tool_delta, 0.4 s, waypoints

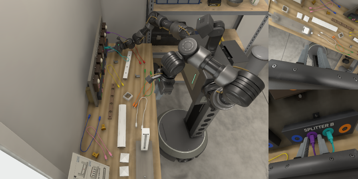R -232 1247 1348, -92 38 0, 0 0 100, 26. L 108 767 527, -20 98 -4, -16 0 99, 26. Base. Camera 2101, 0 81 59, 100 0 0

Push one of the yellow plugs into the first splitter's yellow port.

R505497477502500499500 L500499500
